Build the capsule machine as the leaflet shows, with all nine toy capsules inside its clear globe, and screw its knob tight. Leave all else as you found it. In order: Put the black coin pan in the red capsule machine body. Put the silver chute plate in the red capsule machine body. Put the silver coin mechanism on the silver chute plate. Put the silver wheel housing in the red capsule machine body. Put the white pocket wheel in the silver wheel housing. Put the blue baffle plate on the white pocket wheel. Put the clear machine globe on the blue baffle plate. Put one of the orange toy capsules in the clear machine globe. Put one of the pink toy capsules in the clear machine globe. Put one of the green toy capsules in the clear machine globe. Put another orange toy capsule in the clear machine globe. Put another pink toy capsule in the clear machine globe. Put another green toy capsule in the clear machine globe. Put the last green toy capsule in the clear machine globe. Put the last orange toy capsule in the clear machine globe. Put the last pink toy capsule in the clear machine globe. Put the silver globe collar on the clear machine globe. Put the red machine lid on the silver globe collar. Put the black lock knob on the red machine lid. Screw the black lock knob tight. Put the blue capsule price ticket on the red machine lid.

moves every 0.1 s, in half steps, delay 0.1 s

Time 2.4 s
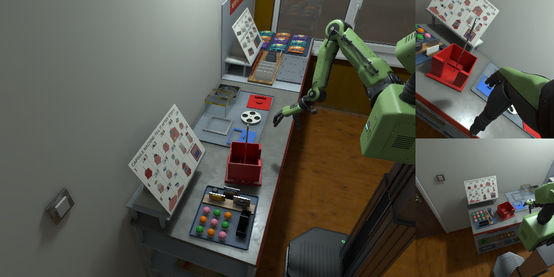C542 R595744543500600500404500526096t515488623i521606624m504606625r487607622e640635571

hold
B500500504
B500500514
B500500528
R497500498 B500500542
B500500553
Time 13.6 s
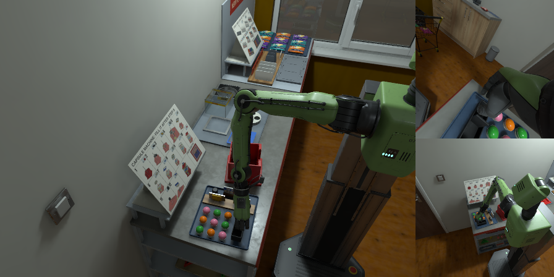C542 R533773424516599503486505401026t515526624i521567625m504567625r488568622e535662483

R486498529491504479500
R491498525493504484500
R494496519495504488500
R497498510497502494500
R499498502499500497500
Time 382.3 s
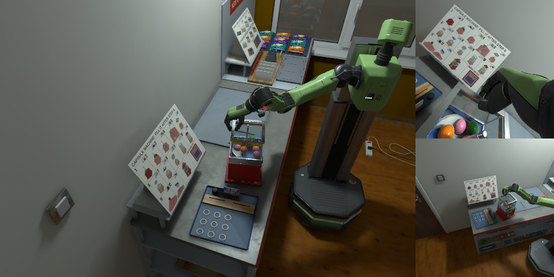C542 R525727519489599502402489515010t515534625i523559625m507559626r490542557e591723564

hold
hold
hold
hold
hold
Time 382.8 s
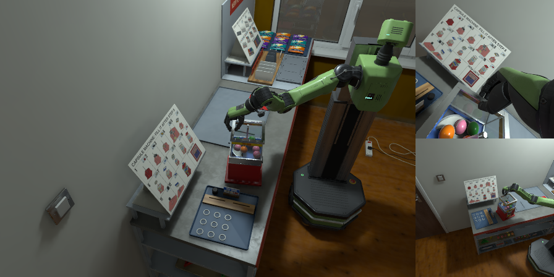C542 R525727519489599502402489515010t515534625i523559625m507559626r490542557e591723564

hold
hold
hold
hold
hold
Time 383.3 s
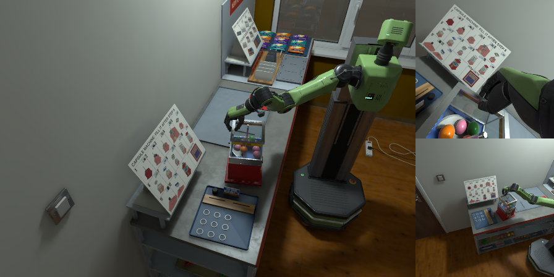C542 R525727519489599502402489515010t515534625i523559625m507559626r490542557e591723564

hold
hold
hold
hold
hold
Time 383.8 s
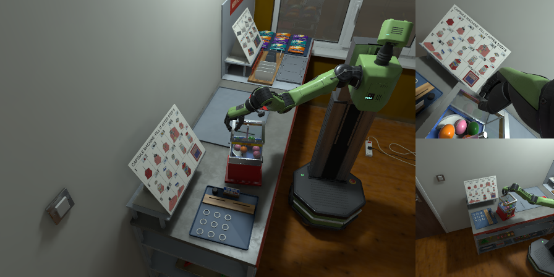C542 R525727519489599502402489515010t515534625i523559625m507559626r490542557e591723564

hold
hold
hold
hold
hold
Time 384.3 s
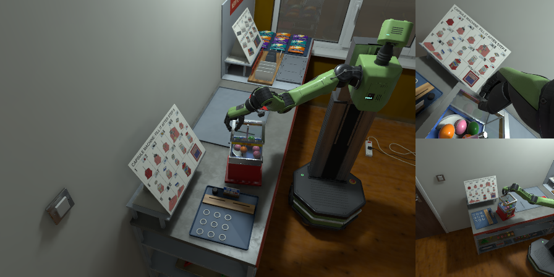C542 R525727519489599502402489515010t515534625i523559625m507559626r490542557e591723564

hold
hold
hold
hold
hold
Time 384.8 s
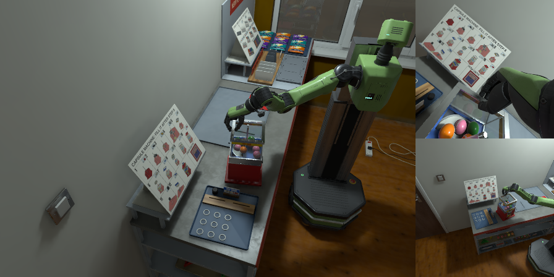C542 R525727519489599502402489515010t515534625i523559625m507559626r490542557e591723564

hold
hold
hold
hold
Rt500508498m499495497
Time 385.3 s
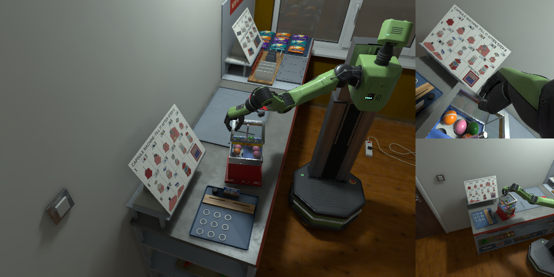C542 R525727519489599502402489515010t515534625i523559625m507559626r490542557e591723564

Rt500504499i500498499m500498499
Rt501500500i500501500m500501500
Rt500498500i500502500m500502500
Rt500497500i500503500m500503500
Rt500496500i500504500m500504500
